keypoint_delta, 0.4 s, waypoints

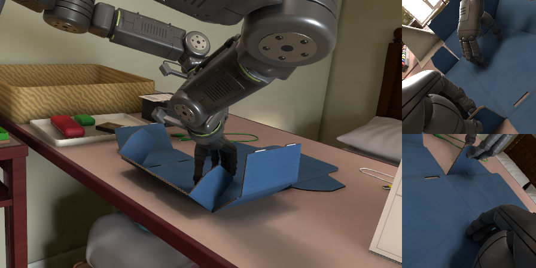R 43 310 786, 0 100 1, 50 -1 87, 61, tips 12 2 104, 17 76 106, 3 75 105, -10 77 102, -24 78 91. L 34 260 952, 0 100 1, -58 0 81, 1, tips 12 -31 105, 18 -46 105, 3 -44 106, -11 -43 103, -23 -45 92. Base. Camera 1124, 3 27 96, 100 -10 0

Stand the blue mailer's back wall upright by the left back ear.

R500510500502500500497501493t501502500i500500500m500500501r500500500l500500500 L449503460562487538556487545t502486495i499506498m500504498r500502499l500505500 B500500500
